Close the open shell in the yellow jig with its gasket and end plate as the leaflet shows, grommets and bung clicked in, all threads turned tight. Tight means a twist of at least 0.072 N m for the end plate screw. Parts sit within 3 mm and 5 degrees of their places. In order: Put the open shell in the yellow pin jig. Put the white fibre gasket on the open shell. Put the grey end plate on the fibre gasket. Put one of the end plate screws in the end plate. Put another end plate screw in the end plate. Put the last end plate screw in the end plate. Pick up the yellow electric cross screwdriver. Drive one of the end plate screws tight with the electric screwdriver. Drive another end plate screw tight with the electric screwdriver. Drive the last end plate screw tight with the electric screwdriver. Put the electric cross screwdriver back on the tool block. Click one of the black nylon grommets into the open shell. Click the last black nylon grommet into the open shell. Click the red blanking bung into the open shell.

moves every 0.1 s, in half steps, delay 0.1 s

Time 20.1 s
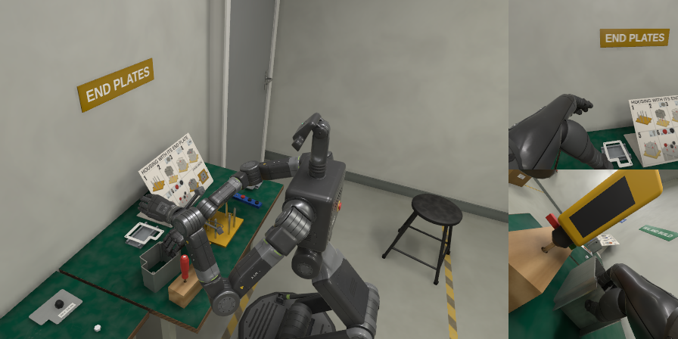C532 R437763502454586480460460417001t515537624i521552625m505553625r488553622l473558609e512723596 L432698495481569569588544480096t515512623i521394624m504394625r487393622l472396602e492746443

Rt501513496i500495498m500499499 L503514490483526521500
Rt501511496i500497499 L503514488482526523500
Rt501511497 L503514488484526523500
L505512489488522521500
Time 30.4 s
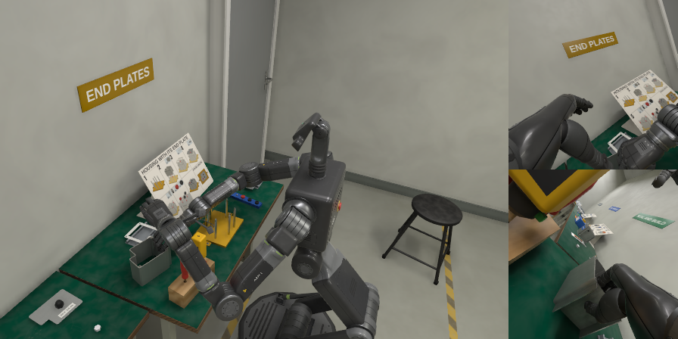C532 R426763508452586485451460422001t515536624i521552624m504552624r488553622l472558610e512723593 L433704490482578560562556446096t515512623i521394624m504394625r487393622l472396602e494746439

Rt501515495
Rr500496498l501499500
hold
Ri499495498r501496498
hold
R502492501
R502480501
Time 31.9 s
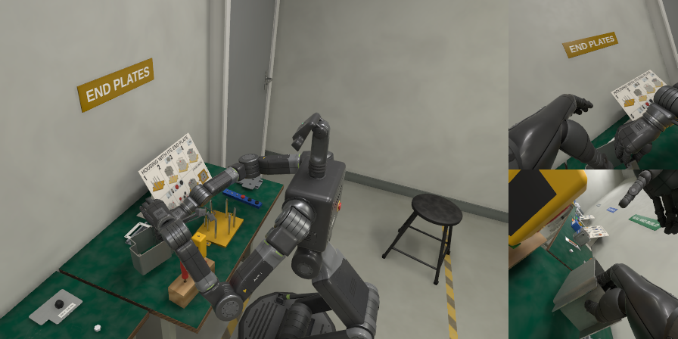C532 R429747512456588483450460424000t515537624i520552624m504552624r488552622l473558609e511713601 L433704490482578560562556446096t515512623i521394624m504394625r487393622l472396602e494746439

R538426563488500488500
R542426569489498490500
R545430568488496492500l500498499e527464573
R547434572490494493500
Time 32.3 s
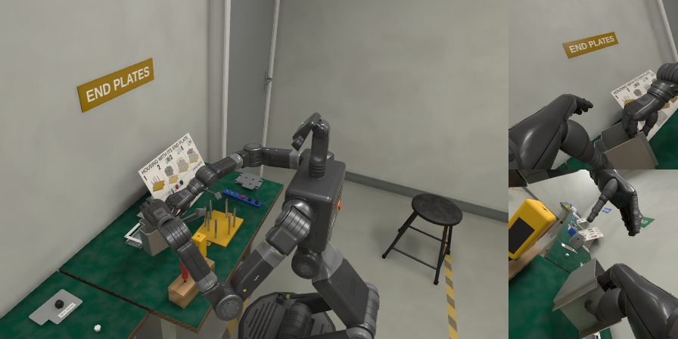C532 R437734525463590476447459426000t515537624i520552624m504551624r488552621l472557609e515707617 L433704490482578560562556446096t515512623i521394624m504394625r487393622l472396602e494746439

R549436573494494495500
R554444577495492497500
R556452576496492500500
R560462578497490501500
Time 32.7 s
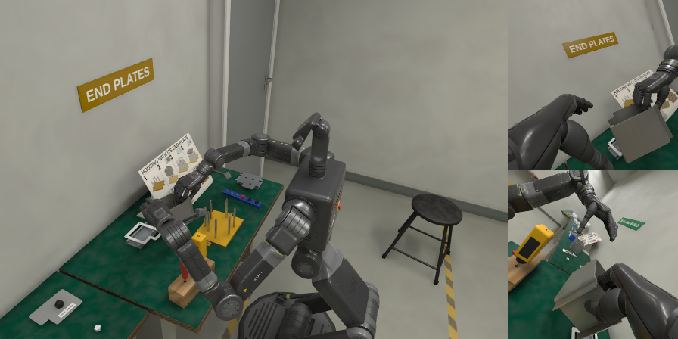C532 R446724538467590472449458425000t516537624i520552624m504551624r488551621l472556609e521703628 L433704490482578560562556446096t515512623i521394624m504394625r487393622l472396602e494746439

R564470578499490502500
R569480578502490505500
R573490573504488506500t500516494i500495498m500498499l501500500e572504562
R576498573505486507500e578506558
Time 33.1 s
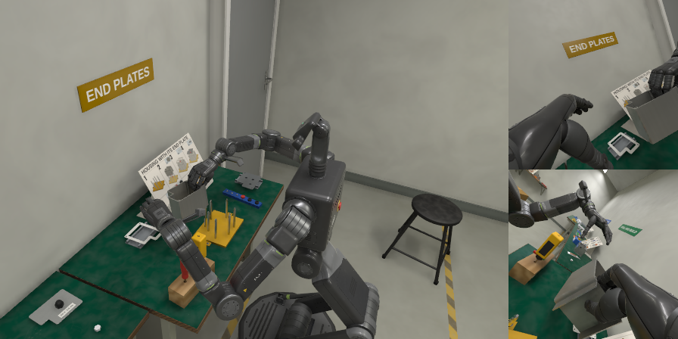C532 R460719555467590471456458421000t515537624i520553624m504551624r488551621l472556609e537703645 L433704490482578560562556446096t515512623i521394624m504394625r487393622l472396602e494746439

R578506569507486508500e581510553
R580514564511486510500e584512547
R584522561513486511500e588512543
R581524553513486511500
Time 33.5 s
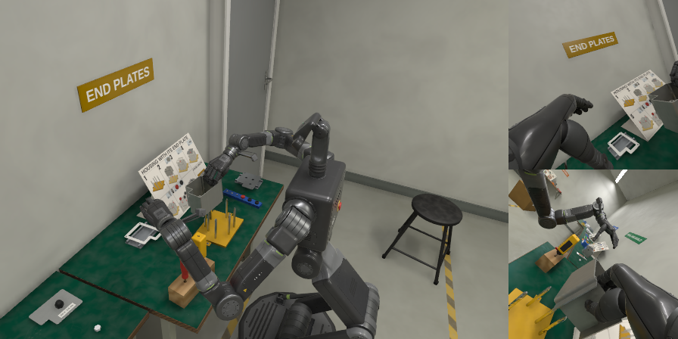C532 R476722568464590474466461414000t515537624i521553624m504552624r488552621l473557609e554705655 L433704490482578560562556446096t515512623i521394624m504394625r487393622l472396602e494746439

R574524545514488509500
R556520532511490505500
R536512522507492503500
R518506509
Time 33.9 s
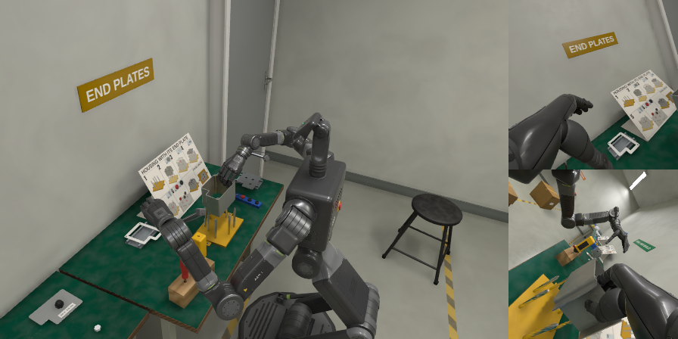C532 R487727575462590479474467409000t515537624i521553624m504552624r488552621l472557609e566706659 L433704490482578560562556445096t515512623i521394624m504394625r487393622l472396602e494746439

R507500503t499515495m501497499
R502496501499500502500
R502496501
hold
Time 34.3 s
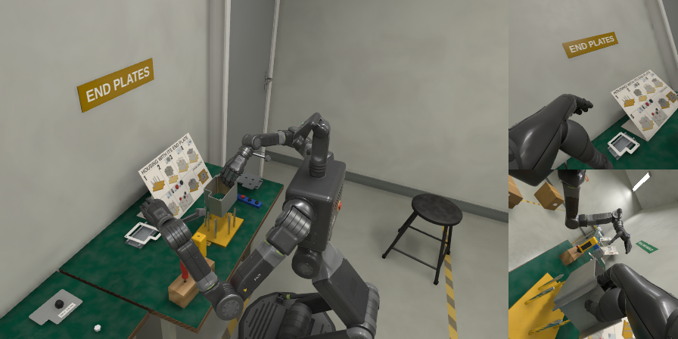C532 R488727576461590479475468409000t515537624i521553624m505552625r488552621l472557609e567706659 L433704490482578560562556445096t515512623i521394624m504394625r487393622l472396602e494746439

hold
hold
R504500502492496503500
R505506504487490505500
R505510504484488506500
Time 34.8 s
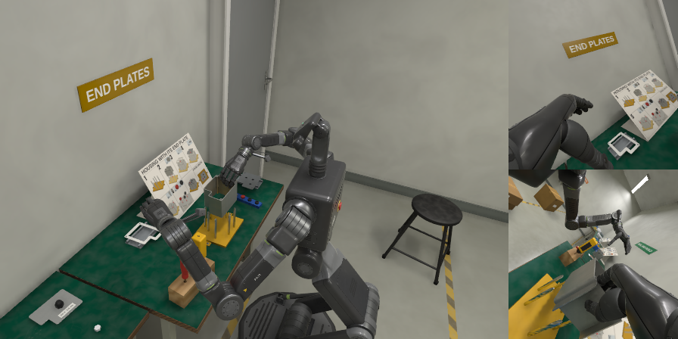C532 R488728576461589474478464409000t515537624i521553624m505552625r488552621l472557609e568708659 L433704490482578560562556446096t515512623i521394624m504394625r487393622l472396602e494746439

R505508504486490506500
R503504504489494504500
hold
hold
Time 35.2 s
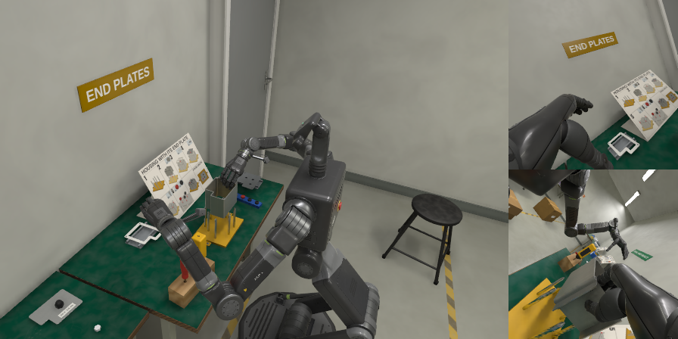C532 R488730576461586467483458411000t515537624i521553624m505552625r488552621l472557609e570711659 L433704490482578560562556445096t515512623i521394624m504394625r487393622l472396602e494746439

R503496499499500502500i500496499
hold
R504500500
R504508500496500503500
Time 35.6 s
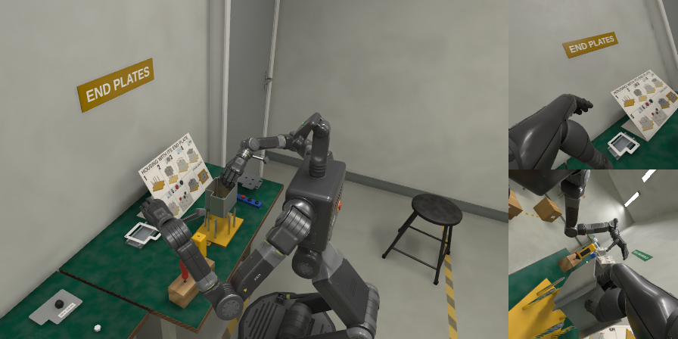C532 R488730576461586467483458411000t515537624i521553625m505552625r488552621l472557609e570712659 L433704490482578560562556446096t515512623i521394624m504394625r487393622l472396602e494746439

R504514500
R504516502
R504514502
R502514501
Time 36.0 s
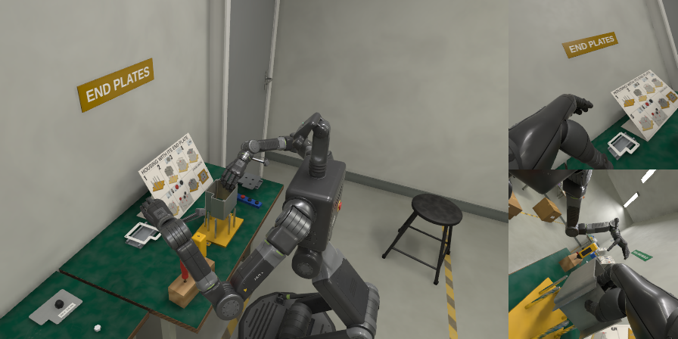C532 R488733576460585466484457411000t515537624i521553625m505551625r488552621l472557609e571713659 L433704490482578560562556445096t515512623i521394624m504394625r487393622l472396602e494746439

R503508499
R503502499
hold
hold
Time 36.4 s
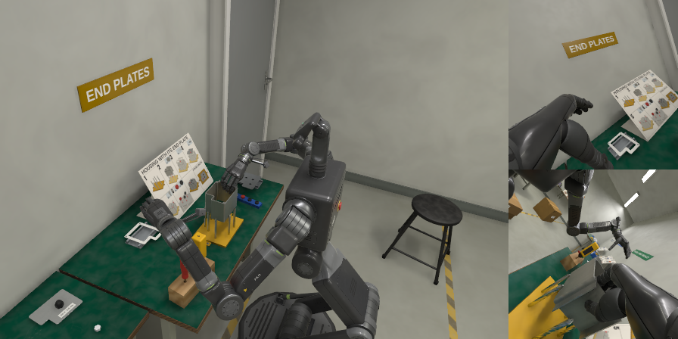C532 R488735576460585466484457411000t515537624i521553625m505551625r488552621l472557609e571714658 L433704490482578560562556445096t515512623i521394624m504394625r487393622l472396602e494746439

R502510501e503502499
R502526501e504508497
R503544499e506514496
R503550499
R503556499
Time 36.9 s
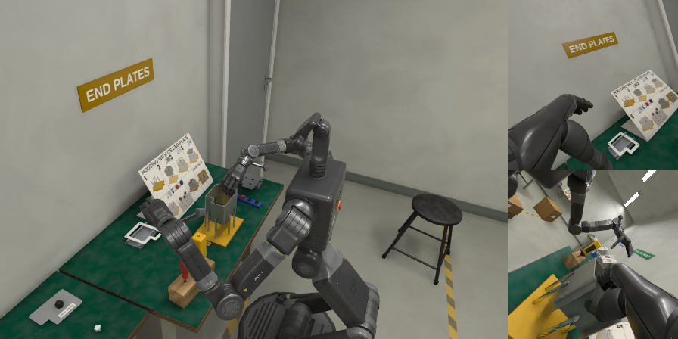C532 R488741576460585466484457411000t515537624i521553625m505551625r488552621l472557609e572716658 L433704490482578560562556445096t515512623i521394624m504394625r487393622l472396602e494746439

R503556499
R503554499
R503550499
R504538497
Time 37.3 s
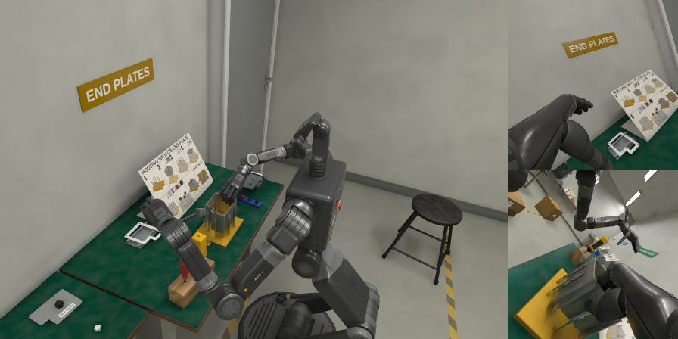C532 R488753576460585466484457411001t515537624i521553625m505551625r488552621l472557609e573721657 L433704490482578560562556445096t515512623i521394624m504394625r487393622l472396602e494746439

R504526497
R504514497
R504512495
hold
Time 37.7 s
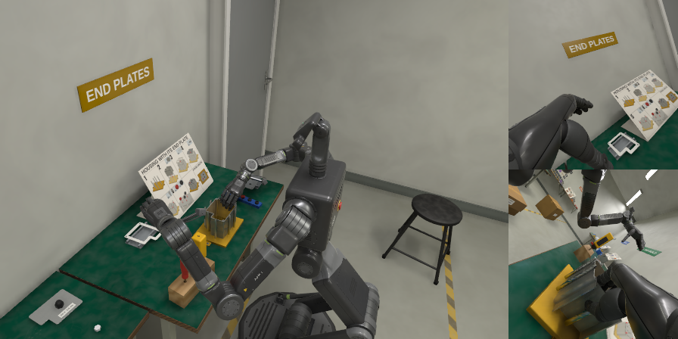C532 R488760576460585466483457411001t515536624i521553625m505551625r488552621l472557609e574725655 L433704490482578560562556445096t515512623i521394624m504394625r487393622l472396602e494746439

R504500497
R504500497
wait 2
R502496501
hold
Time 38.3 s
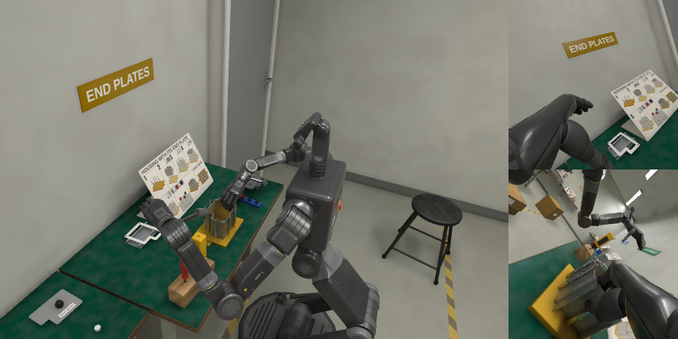C532 R488760576460585466483457411001t515536624i521553625m505551625r488552621l472557609e574725655 L433704490482578560562556445096t515512623i521394624m504394625r487393622l472396602e494746439

hold
hold
R503498499500500500500t499510497i500498499m500499499r500498499
Rt500502500i500499500m500499500r500499500l500499500
R503498499499500502500t500499500i500501500m500501500r500501500l500501500
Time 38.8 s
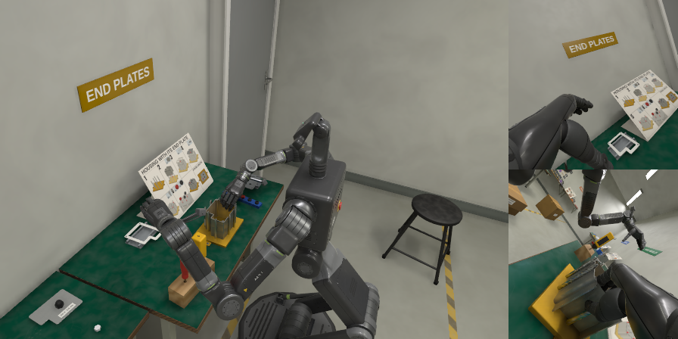C532 R488760576461586467483458411001t515536624i521553625m505552625r488552621l472557609e574724655 L433704490482578560562556446096t515512623i521394624m504394625r487393622l472396602e494746439

Rt500499500i500502500m500502500r500502500l500502500
Rt500498500i500502500m500503500r500503500l500503500
Rt500498500i500503500m500503500r500503500l500503500
Rt500493499i500509500m500510500r500509500l500508500
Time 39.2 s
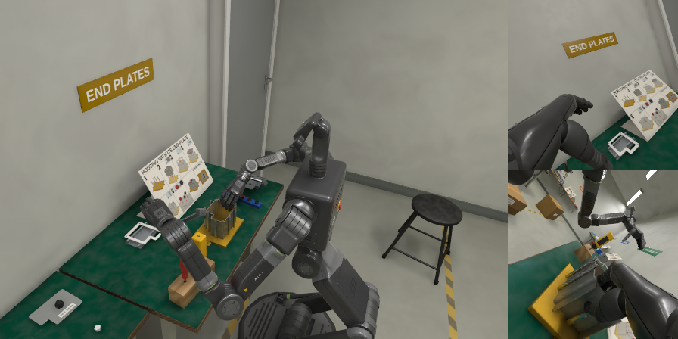C532 R489760576460585466483457411006t515533625i521555625m505554625r488554621l472559609e574725655 L433704490482578560562556445096t515512623i521394624m504394625r487393622l472396602e494746439

Ri500511500m500510500r500509500
Rt500497500i500509501r500508500l500505500
Ri500503500l500502500
Ri500499500
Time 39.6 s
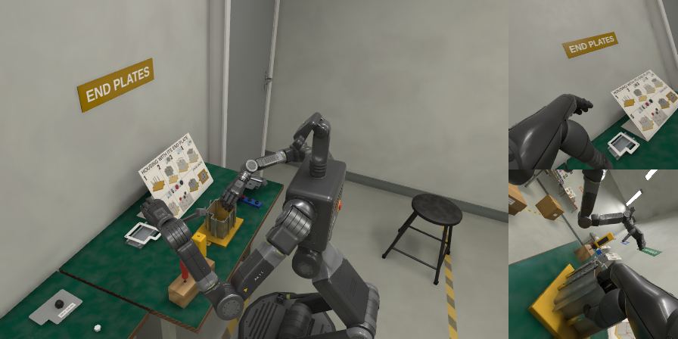C532 R489760576460585466483457411022t515528624i521566625m505564625r488563621l472566609e574725655 L433704490482578560562556446096t515512623i521394624m504394625r487393622l472396602e494746439

Rm499501500
hold
hold
R501484498 L512498497
R503466499 L528498493
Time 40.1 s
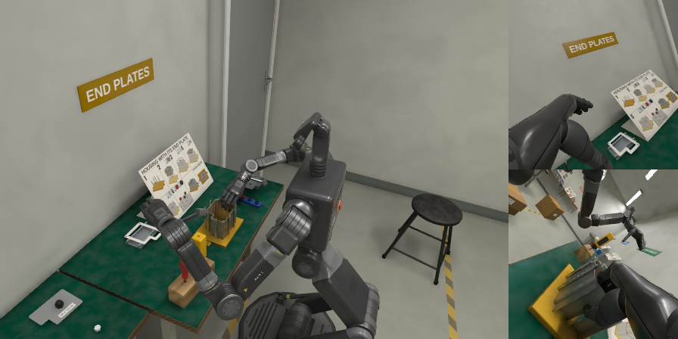C532 R489760576460585466483457411022t515528625i521565625m504565625r487565621l472567609e574725655 L433704490482578560562556446096t515512623i521394624m504394625r487393622l472396602e494746439

R503448499 L547498485
R502440501 L561498481
R497434505498504499500 L568498480
R491432518495510497500 L567498481
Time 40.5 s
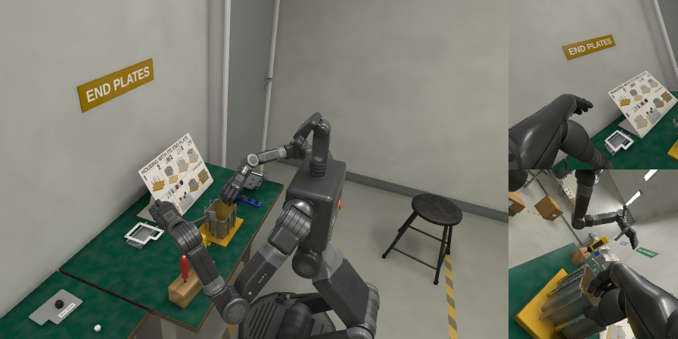C532 R489750575460585466483457411022t515528625i521565625m504565625r487565621l472567609e573721656 L443704487481578560562557446096t515512623i521394624m504394625r487393622l472396602e499748437

R483434540489520495500 L552498485
R477436560486528493500e527466513 L533498492
R478440574482534491500e538464514 L515498496
R481440580482536491500e540462513
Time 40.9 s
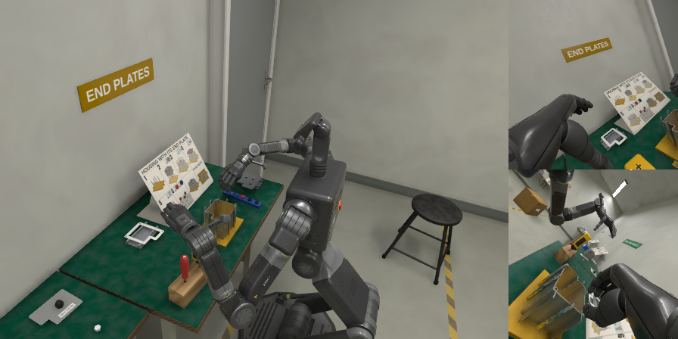C532 R485737584458584466468451419022t515529625i521565625m504565625r487565621l472567609e576716659 L452704484481578560562557446096t515512623i521394624m504394625r487393622l472396602e504751435

R488444583483536489500
R495448584483534489500
R503450586482534491500
R506452588482534491500 L502498501
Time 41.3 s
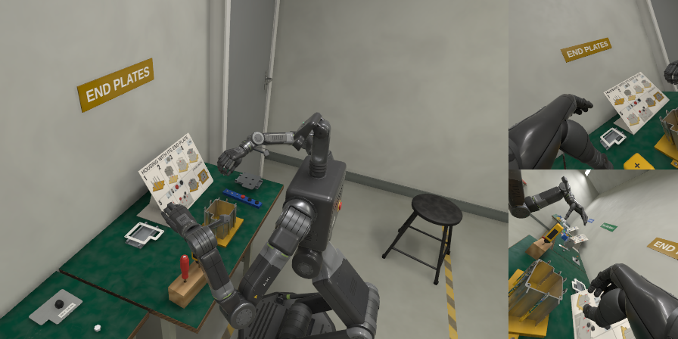C532 R483725603455583466444445438022t515529625i521565625m504565625r487565621l472567609e588707661 L452704484482578560562556446096t515512623i521394624m504394625r487393622l472396602e504751435

R513454588482536491500
R517456588482536491500
R522458588481534493500
R526460588481534493500
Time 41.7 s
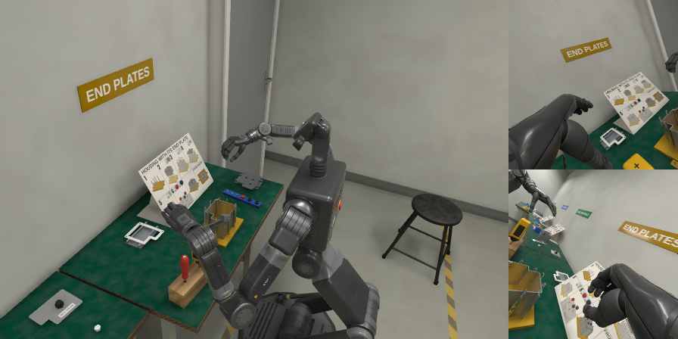C532 R486716621452581467428442462022t515529625i521565625m504565625r487565621l472567609e600701661 L453704484482578560562556445096t515512623i521394624m504394625r487393622l472396602e504751435

R530460590481536493500
R536460586481534493500
R538462581480532495500
R540464577482532496500
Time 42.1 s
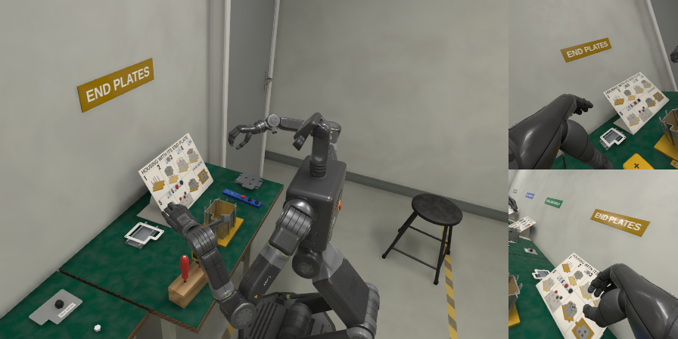C532 R492708639448579468419442488022t515529625i521565625m504565625r487565621l472567609e613695658 L453704484482578560562556445096t515512623i521394624m504394625r487393622l472396602e504751435

R533472560487526496500
R523480540490518497500
R511490519
R503496508
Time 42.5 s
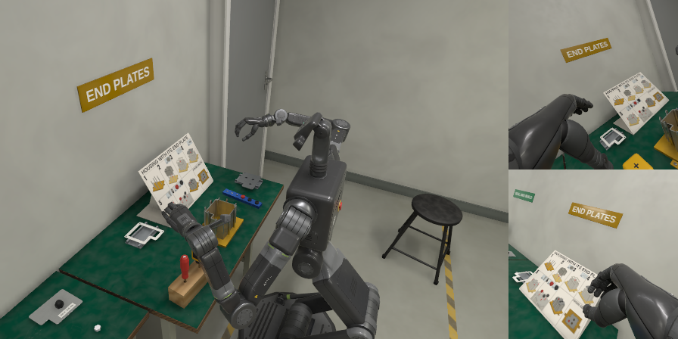C532 R498703649445577469418443504022t515529625i521565625m504565625r487565621l472567609e619691656 L453703484482578560562556445096t515512623i521394624m504394625r487393622l472396602e504751435

hold
hold
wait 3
R496500498 L496500498
L495500497
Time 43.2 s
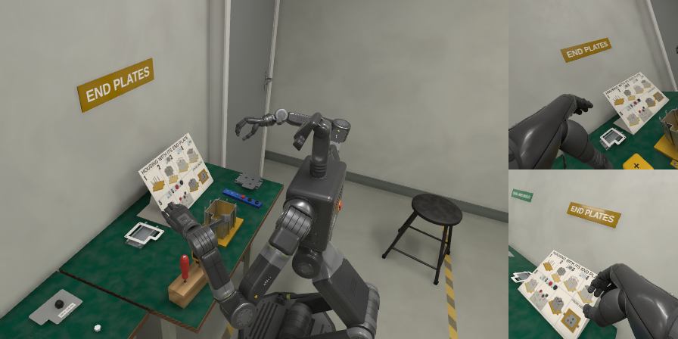C532 R497703649445577469418443504022t515529625i521565625m504565625r487565621l472567609e619691656 L453704484482578560562556445096t515512623i521394624m504394625r487393622l472396602e504751435

R496500498
hold
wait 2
B500497496
B501488482
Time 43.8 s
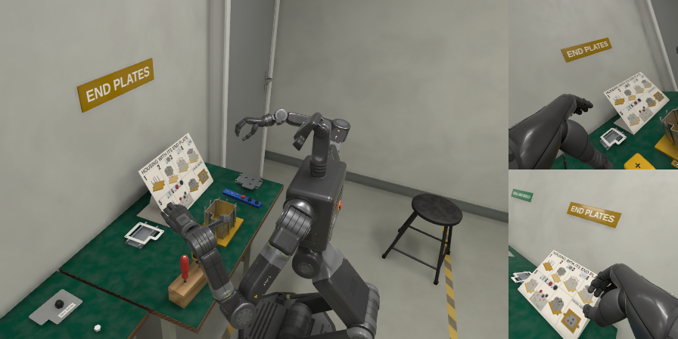C532 R497703649445577469418443504022t515529625i521565625m504565625r487565621l472567609e620691656 L452704484482578560562556445096t515512623i521394624m504394625r487393622l472396602e503751435

B503474464
B503464450
B503461447
B503467454
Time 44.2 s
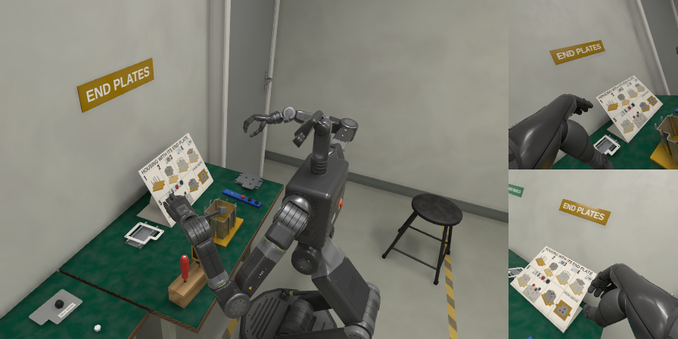C532 R514704666442578475419443512022t515529625i521565625m504565625r487565621l472567609e639691661 L452704508488578562556556439096t515512623i521394624m504394625r487393622l472396602e497751457

B502478470
hold
hold
hold
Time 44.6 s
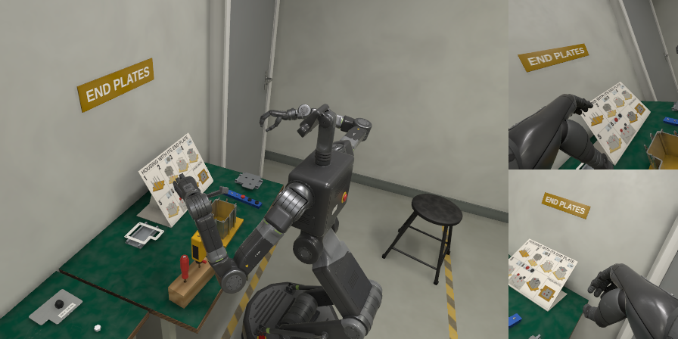C532 R527704678440577479420443518022t515529625i521565625m504565625r487565621l472567609e648691663 L454703525493578562551556435096t515512623i521394624m504394625r487393622l472396602e495751466

hold
hold
hold
hold
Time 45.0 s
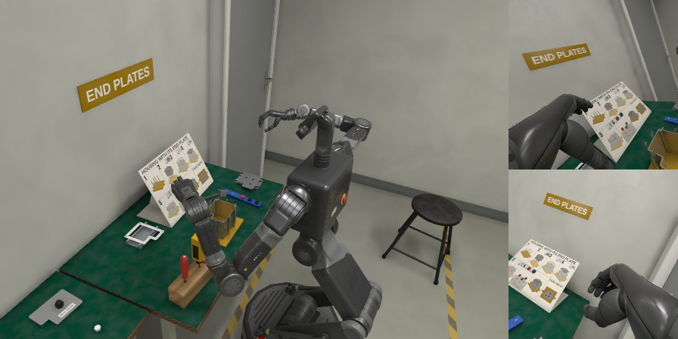C532 R526704677440578479420443518022t515529625i521565625m504565625r487565621l472567609e648691663 L453704523493578562551556435096t515512623i521394624m504394625r487393622l472396602e495751466

hold
hold
hold
Li498500500m500512501r500507501l500501501
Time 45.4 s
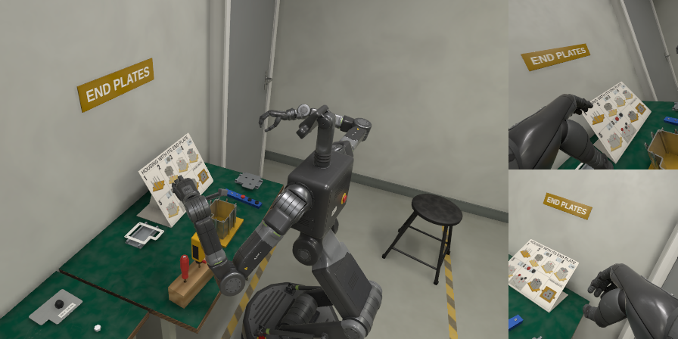C532 R526703677440578480420443518022t515529625i521565625m504565625r487565621l472567609e648691663 L453704523493578562551556435096t515512623i521394624m504394625r487393622l472396602e495751466

Li496500500m500543488r500533498l502518507
Li495500500m501558464r502561474l505549500
Lm502542455r502553453l507562474
Li498500500m502518467r504528453l505542452
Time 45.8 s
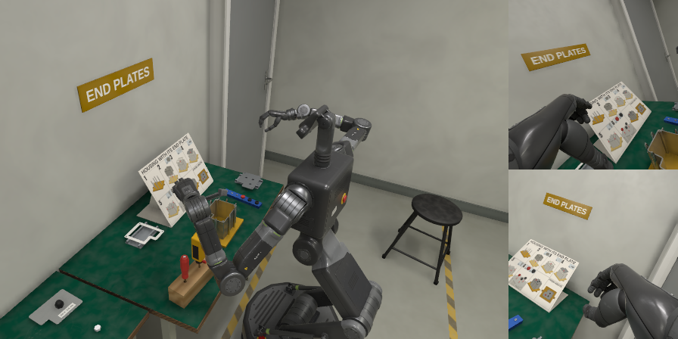C532 R526704677440577479420443518022t515529625i521565625m504565625r487565621l472567609e648691663 L453704523493578562551556435075t515512623i517395624m505448601r487446607l474434607e495751466

Lr502506474l503514463
Lm500502493r500501492l500498483
Lm500500496r500500495l500499494
L500492500
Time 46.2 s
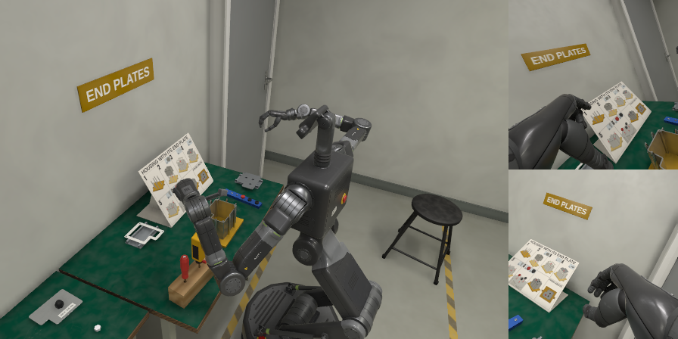C532 R526704677440578479420443518022t515529625i521565625m504565625r487565621l472567609e648691663 L453704523493578562551556435071t515512623i515394624m506457576r490460570l478461562e495751466

L501474498
L504448495
L507422490502502501500
L511400487
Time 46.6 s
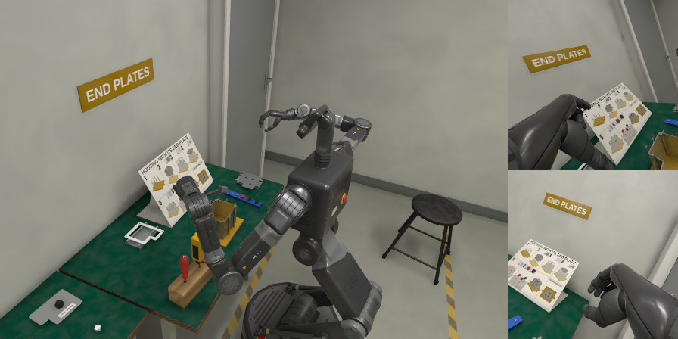C532 R526704677440578479420443518022t515529625i521565625m504565625r487565621l472567609e648691663 L454697523493578562551556435072t515512623i515394624m506456575r490460566l478461560e490744463

L513388486
L520386487
L528388484e472396462
L539406479e485414466
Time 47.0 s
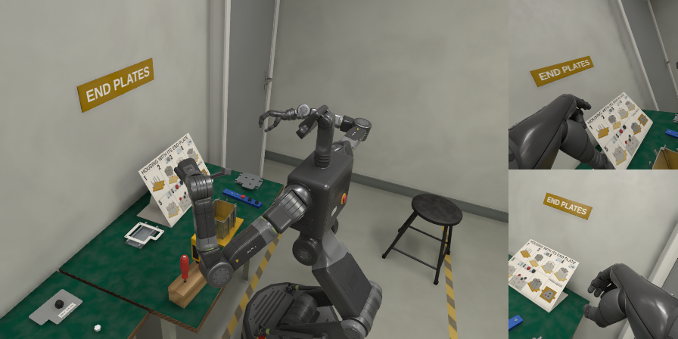C532 R526704677440578480420443518022t515529625i521565625m504565625r487565621l472567609e648691663 L457675520493578562551557435072t515512623i515394624m506456575r490460566l478461560e481723455

L556440472500500500500e497446474
L562476472
L550504480500498500500
L529514490
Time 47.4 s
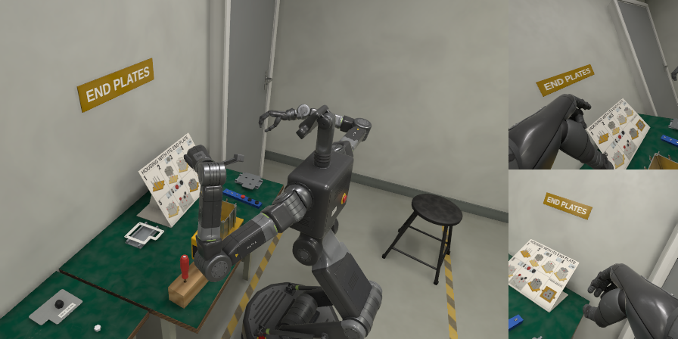C532 R526704677440578479420443518022t515529625i521565625m504565625r487565621l472567609e648691663 L468664515493578562551557435072t515512623i515394624m506456575r490460566l478461560e482717451

L511512496
hold
hold
hold
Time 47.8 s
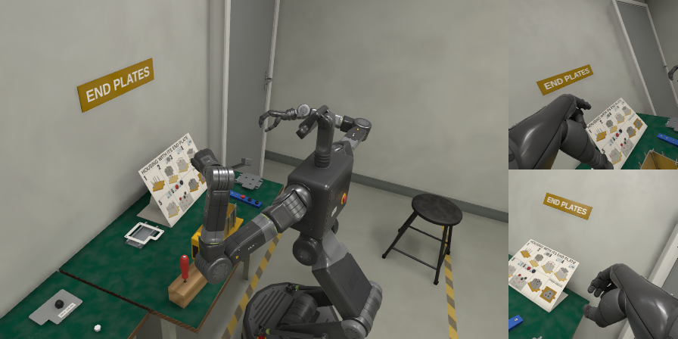C532 R526703677440578479420443518022t515529625i521565625m504565625r487565621l472567609e648691663 L471666514492578562551557436072t515512623i515394624m506456575r490460566l478461560e482718452

B499500499
B493498490
B482496473
B471494456
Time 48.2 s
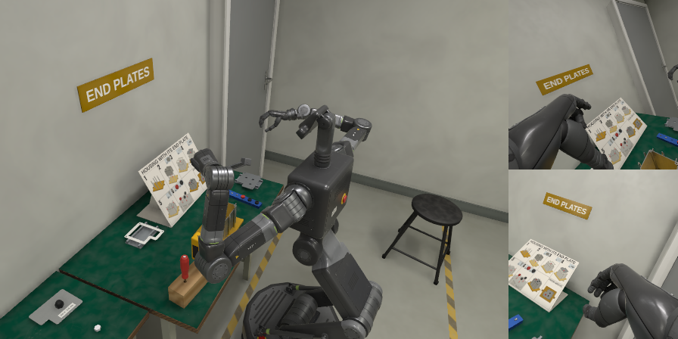C532 R529704678440578480420443520022t515529625i521565625m504565625r487565621l472567609e654691660 L471667516494578562550556435072t515512623i515394624m506456575r490460566l478461560e482718454

L513494495500500500500 B465493448
B468493453
B477495467
hold
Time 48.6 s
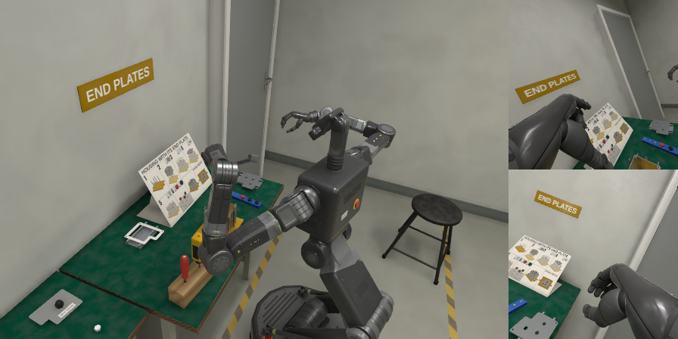C532 R559703678438577488423443529022t515529625i521565625m504565625r487565621l472567609e677691647 L482665524501578563542557429072t515512623i515394624m506456575r490460566l478461560e483718461

hold
L483506507
hold
hold
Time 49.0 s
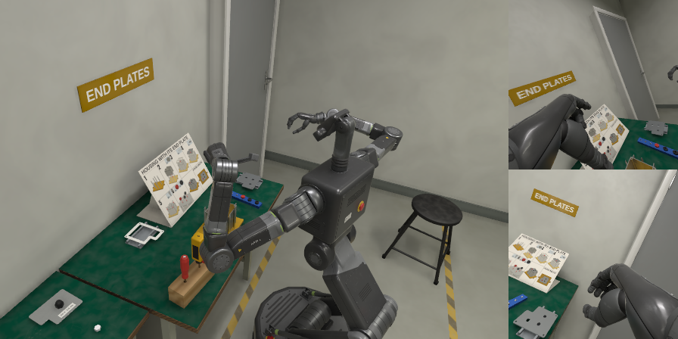C532 R562704678438578489424443531022t515529625i521565625m504565625r487565621l472567609e681691644 L481667527503578562541556428072t515512623i515394624m506456575r490460566l478461560e483718463

hold
hold
hold
hold
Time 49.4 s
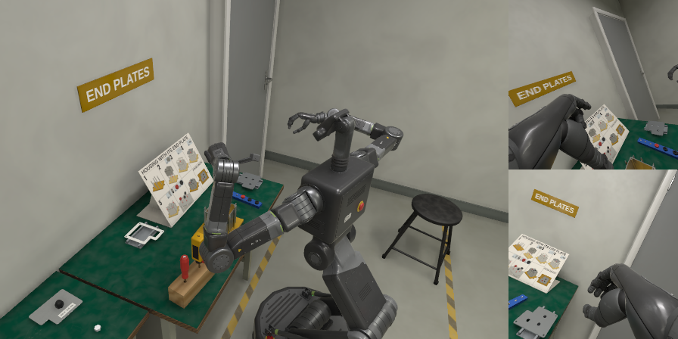C532 R564703678438577490424443531022t515529625i521565625m504565625r487565621l472567609e681691644 L483666526503578563540556428072t515512623i515394624m506456575r490460566l478461560e483718463

L483490507500498491500t500496501i500503501
L470478512502494483500t500491502i500509502
L455468520502490472500t500488501i500511501
L445464527503488466500t500488500i500512499
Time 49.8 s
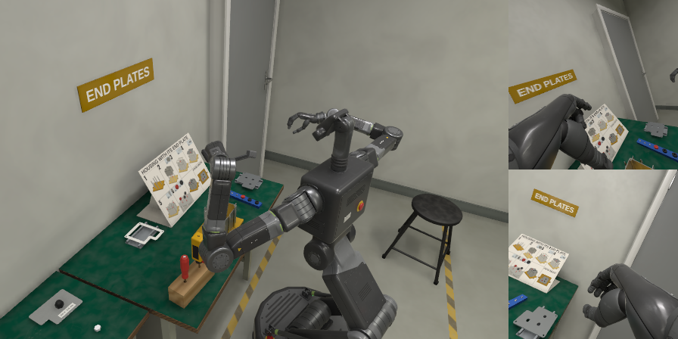C532 R564703678438578490424443531022t515529625i521565625m504565625r487565621l472567609e681691644 L479663528507577563546553429062t515506625i515401626m506456575r490460566l478461560e483713460

L439464530502488463500t500490495i500511492
L436466531502486463500t500490489i500513485e503438479
L433472532500484462500t501489483i501511484e493448501
L435478533500484464500t500491487i501510491e478466532
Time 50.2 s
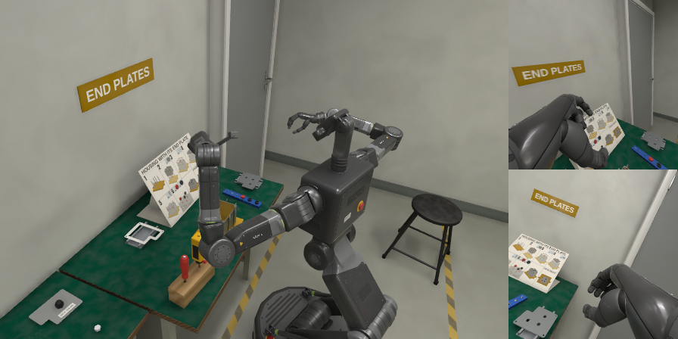C532 R564703678438578490424443531022t515529625i521565625m504565625r487565621l472567609e681691644 L469657533520574565562541434040t516492620i515417617m506456575r490460566l478461560e484704455

L435484537498482463500t500489492i501510497
L439488539497482465500t501489498i501511500
L441496540494482466500t502489499i501505500
L441502538494482466500t501492500i501505500
